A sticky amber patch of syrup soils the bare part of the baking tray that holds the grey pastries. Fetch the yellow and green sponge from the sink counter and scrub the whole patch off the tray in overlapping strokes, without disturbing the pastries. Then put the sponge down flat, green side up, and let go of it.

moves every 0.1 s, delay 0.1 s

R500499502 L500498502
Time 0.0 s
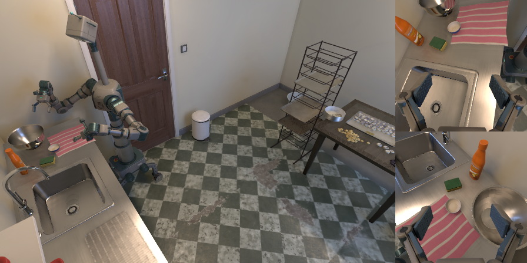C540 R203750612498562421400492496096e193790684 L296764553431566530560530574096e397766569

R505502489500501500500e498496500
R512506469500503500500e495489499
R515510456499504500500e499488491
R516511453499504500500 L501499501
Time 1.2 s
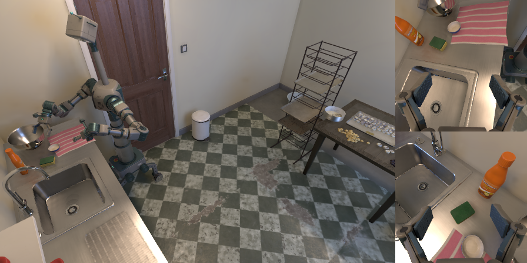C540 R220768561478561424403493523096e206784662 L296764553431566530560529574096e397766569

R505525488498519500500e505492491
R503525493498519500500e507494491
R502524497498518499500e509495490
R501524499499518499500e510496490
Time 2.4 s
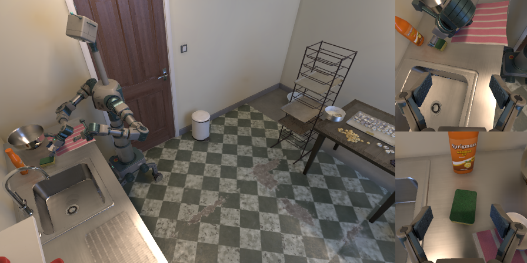C540 R222801556430558459449499586096e219777649 L296764553431566530560529574096e397766569

R501517502499513500500e522497487
hold
hold
hold
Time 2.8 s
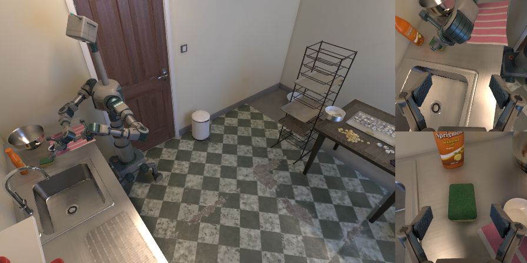C540 R222807556424558469462500593096e226776645 L296764553431566530560529574096e397766569

hold
hold
hold
R501497503
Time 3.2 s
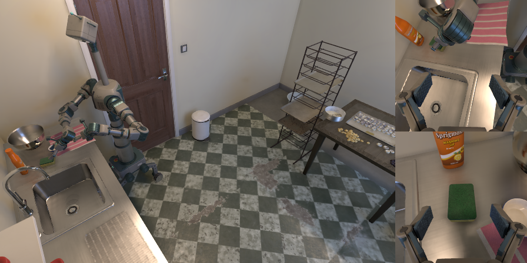C540 R222807556425558469462500593096e226776645 L296764553431566530560529574096e397766569

hold
R500497503
hold
hold
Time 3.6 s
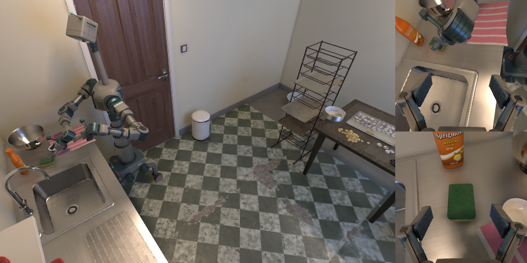C540 R222806557425558469462500592096e226776645 L296764553431566530560529574096e397766569

R494507499500500500492e504498498
R489516497e504496497
R486519496e504496497
R486519496e505497496
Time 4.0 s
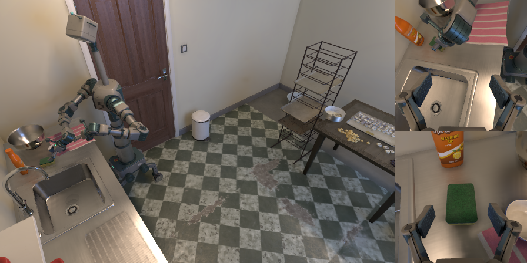C540 R219811555424558469462500593088e226775645 L296764553431566530560529574096e397766569

R487518496e506498496
R488516496e507499497
R492509499e506499497
hold
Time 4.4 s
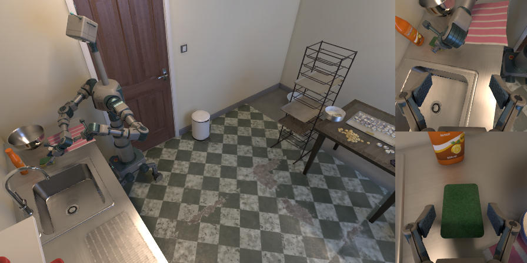C540 R213820552424558469462500593088e227774644 L296764553431566530560529574096e397766569

hold
hold
R500498501500500500460
R500499501500500500460
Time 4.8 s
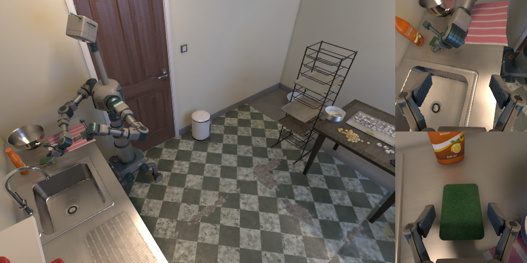C540 R213820552425558469462500593086e227774644 L296764553431566530560529574096e397766569

R500499502500500500460
R500498502500500500470
R500498502
hold
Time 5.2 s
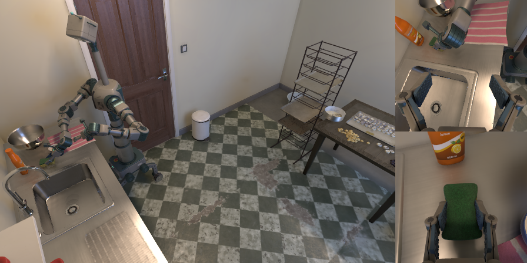C540 R213820552424558469462500593047e227773644 L296764553431566530560529574096e397766569

R500497502
R500482502499500500496e499486497
R500466502499499500500e493475499
R503459507500495499500
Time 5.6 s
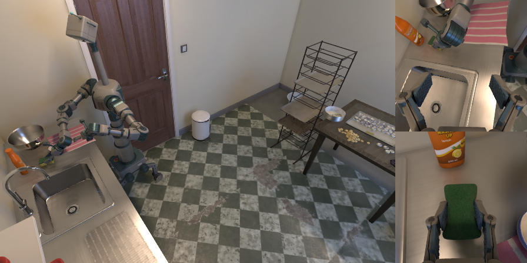C540 R213815552424557468462500592045e226771644 L296764553431566530560529574096e397766569

R507462512501491499500
R509473516501487499500
R511484518500484499500
R512491520500483499500
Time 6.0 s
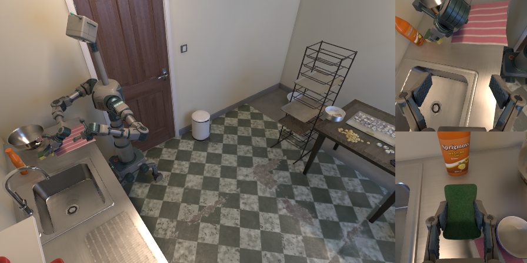C540 R217802557431559457448500585045e215761649 L296764553431566530560529574096e397766569

R513493520501483500500
R514495520501483500500
R514495520501483499500
R514495520500482499500
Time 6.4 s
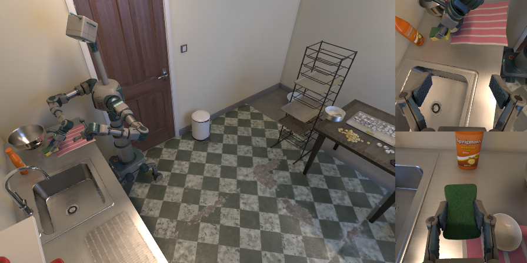C540 R223799567446560440425500567045e201759661 L296764553431566530560529574096e397766569

R514494520500482499500
R513495520501483499500e483494521
R513495519501484500500e485494520
R509497513500489500500e492496511
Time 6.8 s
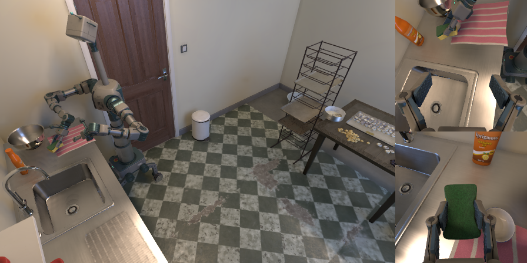C540 R229798575464560429411500545045e192756671 L296764553431566530560529574096e397766569

Re497499504
hold
hold
hold
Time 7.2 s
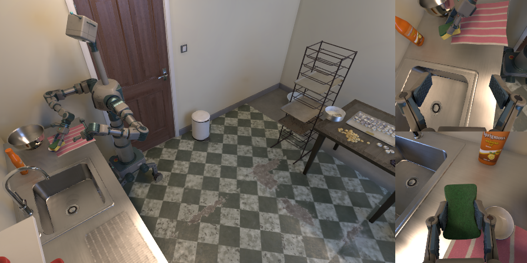C540 R230798576467561428409500542045e192756672 L296764553431566530560529574096e397766569

hold
B500501501
B499504504
B499509508
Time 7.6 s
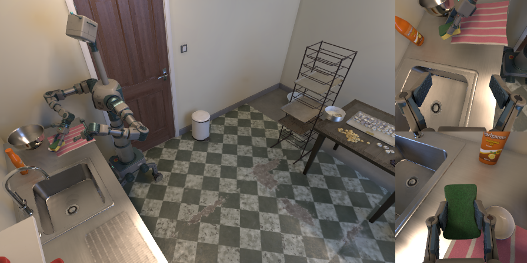C540 R230798576467561428409500542045e192756672 L297764553431566530560529574096e397766569

B498514513
B497520518
B497524522
B496528526
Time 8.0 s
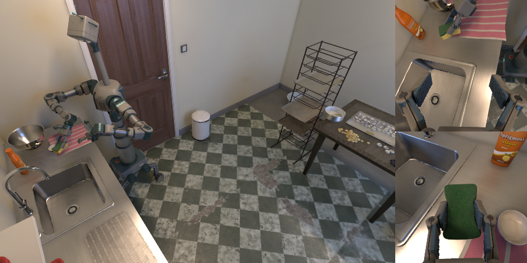C540 R242798567471560426407500537045e199756660 L310764548430566526556529577096e410767569

B495533531
B494537535
B494540539
B493544542
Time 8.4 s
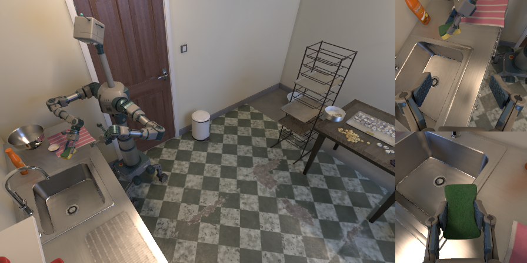C540 R264798553478561424404500528045e211756645 L333764540427566520549529582096e427767570

B492549546
B491552549
B490556552
B490559555
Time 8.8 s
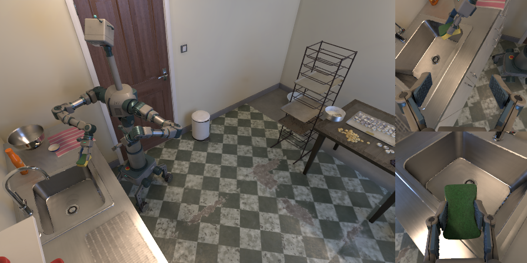C540 R300798535489561421401500514045e234756619 L370764532425566509537529588096e458767575

B489561558
B488563561
B488566562
B488568564
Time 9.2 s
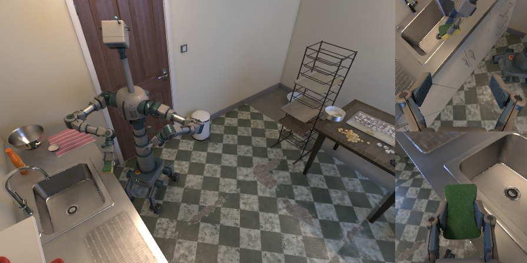C540 R350798520503561421400500496045e268756592 L420764530425566496520529593096e497767588

B487570566
B487571568
B486572569
B486572568
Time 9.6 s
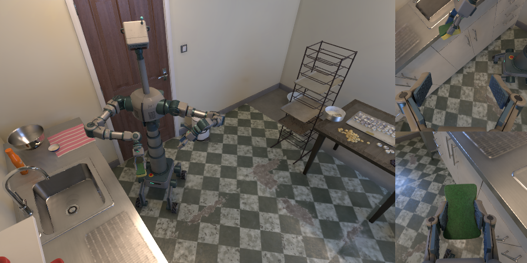C540 R408798514519561423403500476045e313756568 L474764538427566480501529596096e538767610

B486573569
B487573570
B486573569
B486573569
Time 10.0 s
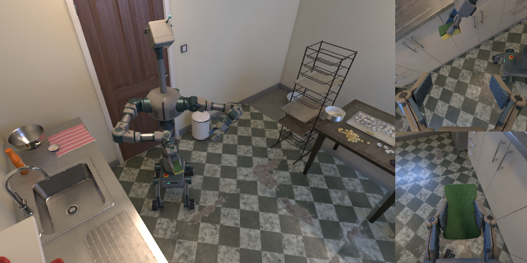C540 R475798523537561430411500454045e376756552 L534764562434566464478529593096e583767651

B486572568
B487570567
B487569566
B488567564
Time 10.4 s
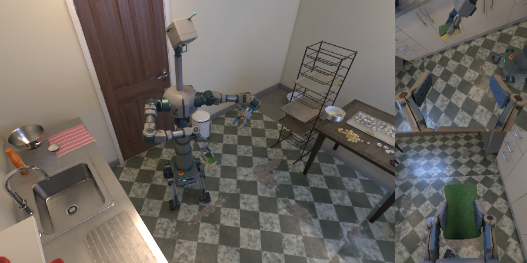C540 R524798540549561437421500439045e415756550 L575764589441566452462529588096e604767681

B488565562
B489563560
B489561557
B490557554
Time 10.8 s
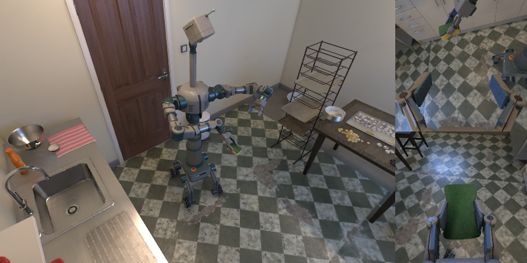C540 R576798570561561449435500424045e473756559 L615764629453566441444529578096e626766730

B491554551
B491551548
B492548545
B493543541
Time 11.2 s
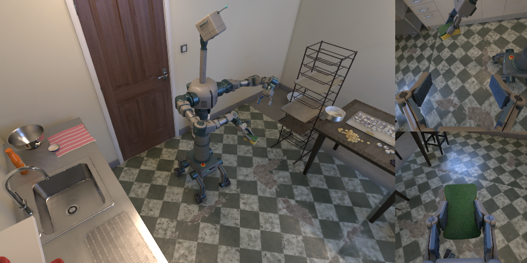C540 R605798595567561457446500416045e500756568 L636764658461566435434529570096e633766756

B494540538
B494535533
B495531529
B496527525
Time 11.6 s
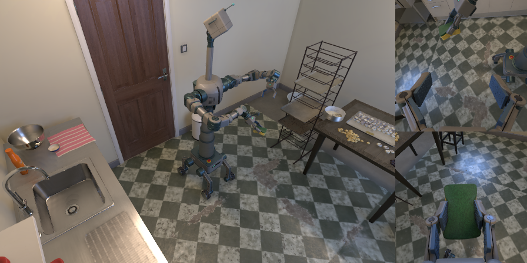C540 R628798621572561466457500410045e530756583 L651764687469566431427529561096e637766787

B497522521
B498517517
B498512512
B499508507
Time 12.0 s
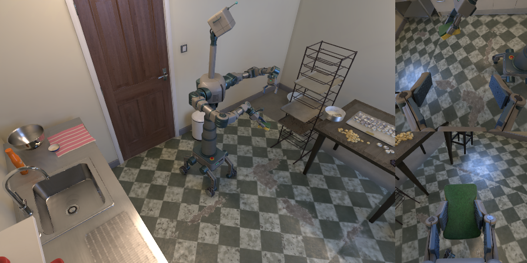C540 R637798632573561469461500408045e540756589 L657764699472566430424529557096e637766798

hold
B502499502
B504497504
B508496506
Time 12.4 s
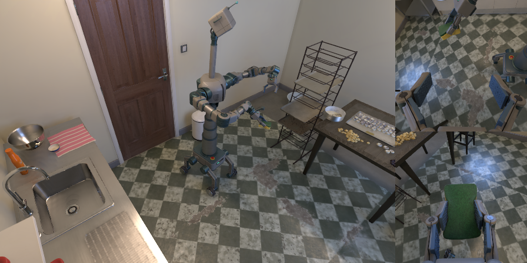C540 R638798634574561470462500407045e543756590 L657764701473566429423529557096e637765801

B511495509
B514493512
B517492515
B521490517
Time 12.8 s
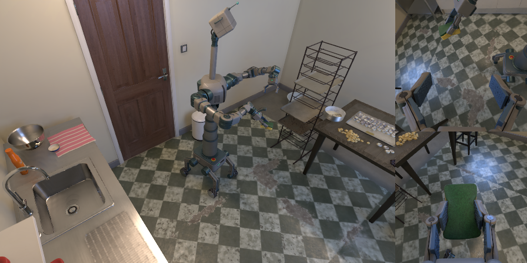C540 R642798631575561472465500406045e548756586 L660764700476566429421529554096e636766799

B524488520
B526487523
B530486525
B533484527
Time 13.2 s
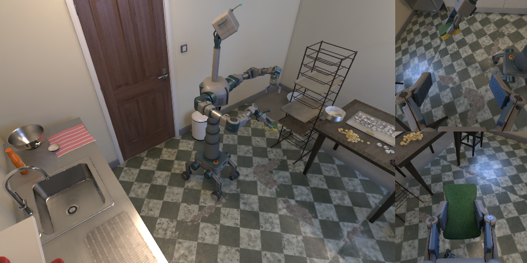C540 R651798628576561477471500404045e559756577 L664764697480566427418529549096e634766795

B535483530
B538482533
B542481535
B544480537
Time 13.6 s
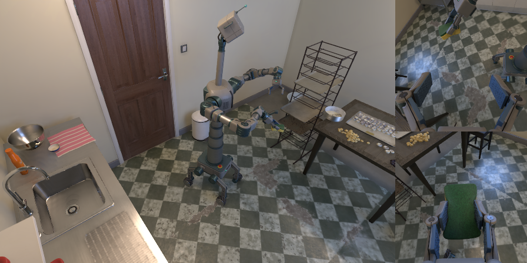C540 R664798623578561485481500402045e577756565 L670764693487566426414530541096e632766788

B546479538
B548478540
B551477543
B553476545
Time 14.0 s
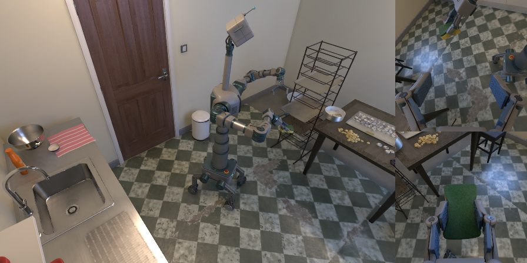C540 R684798619579561495494500400045e609756548 L681764689497566425409529529096e630766777

B555475547
B557474548
B559474549
B561473551
